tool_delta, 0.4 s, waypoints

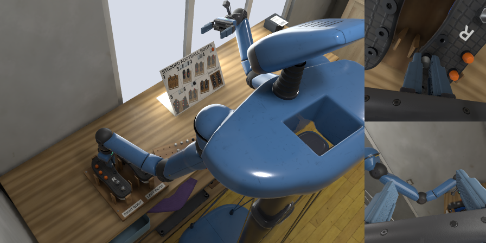R 172 943 1242, -64 -13 -76, -76 24 60, 94. L -294 1444 860, 0 100 0, -44 0 -90, 15. Base. Camera 2388, 3 79 61, 100 -4 0

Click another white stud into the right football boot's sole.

R500500500 L497503516500500500485 B500500500
